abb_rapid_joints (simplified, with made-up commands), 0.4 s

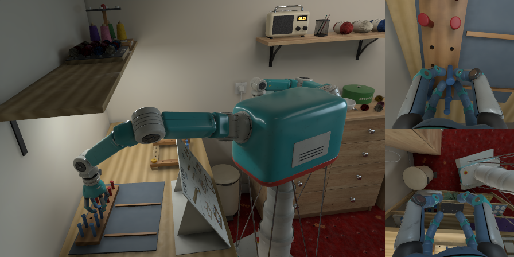R joints 73 46 -59 119 -92 99 147, 367 -136 147, -2 1 -100, -50 87 2, 40, tips 0 -27 123, 27 0 123, 0 26 123, -26 0 123. L joints 66 116 -116 73 -48 55 -114, 173 776 77, 0 0 -100, 41 -91 0, 22, tips 0 18 123, 19 0 123, 0 -18 123, -19 0 123. Torso joints 422. Base. Camera -718 775 792, 81 -38 -44, -45 -89 -5
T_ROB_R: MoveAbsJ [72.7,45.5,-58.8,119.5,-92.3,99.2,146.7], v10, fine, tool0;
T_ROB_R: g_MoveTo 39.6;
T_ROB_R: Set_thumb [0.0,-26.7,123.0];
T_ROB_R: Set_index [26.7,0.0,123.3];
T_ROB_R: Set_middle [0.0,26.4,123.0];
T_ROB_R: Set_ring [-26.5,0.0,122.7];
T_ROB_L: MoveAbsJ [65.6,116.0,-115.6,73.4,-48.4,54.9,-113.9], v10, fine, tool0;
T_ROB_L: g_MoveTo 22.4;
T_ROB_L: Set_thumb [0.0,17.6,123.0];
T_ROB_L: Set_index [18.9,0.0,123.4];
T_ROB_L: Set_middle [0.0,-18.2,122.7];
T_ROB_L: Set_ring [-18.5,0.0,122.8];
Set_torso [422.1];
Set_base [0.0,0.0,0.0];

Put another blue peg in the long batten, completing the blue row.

T_ROB_R: g_MoveTo 39.8;
T_ROB_R: Set_index [26.8,0.0,123.2];
T_ROB_R: Set_middle [0.0,26.3,123.0];
T_ROB_R: Set_ring [-26.9,0.0,122.9];
T_ROB_L: MoveAbsJ [65.5,116.1,-115.5,73.7,-48.5,54.8,-113.3], v10, fine, tool0;
T_ROB_L: g_MoveTo 10.0;
T_ROB_L: Set_thumb [0.0,10.4,123.0];
T_ROB_L: Set_index [11.7,0.0,122.8];
T_ROB_L: Set_middle [0.0,-12.9,122.7];
T_ROB_L: Set_ring [-13.2,0.0,122.8];
